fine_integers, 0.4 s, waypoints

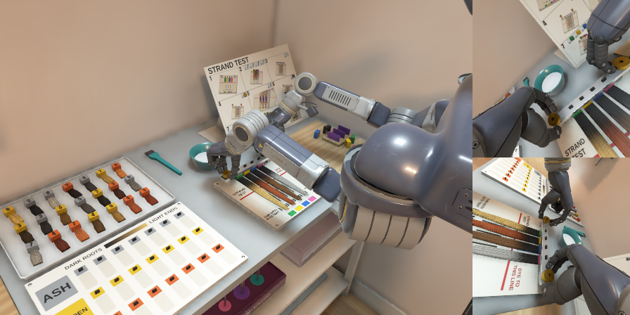R 582 -155 55, 0 -1 -100, 43 90 -1, 28, tips 14 25 124, 24 68 125, 6 68 125, -10 40 63, -22 40 56. L 583 26 56, 0 0 -100, -99 12 0, 28, tips 16 -25 124, 24 -68 125, 6 -68 125, -10 -41 62, -21 -40 56. Base. Camera -43 627 692, 58 -59 -56, -70 -72 3
58213,-15513,5496,7000,30602,-155,2751,1449,2523,12408,2376,6788,12533,576,6759,12491,-979,4040,6259,-2163,3987,5637,58334,2614,5576,20765,-23482,7,2786,1562,-2501,12411,2411,-6770,12528,630,-6804,12508,-991,-4064,6160,-2142,-3967,5638,0,0,0

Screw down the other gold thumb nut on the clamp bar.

58267,-15359,5607,2675,31303,56,2707,1469,2533,12410,2375,6727,12534,573,6733,12488,-981,4047,6542,-2189,4038,5749,58454,2520,5596,23106,-21183,-7,2797,1547,-2516,12411,2371,-6818,12524,657,-6828,12505,-990,-4055,6488,-2142,-3967,5838,-16,0,-1
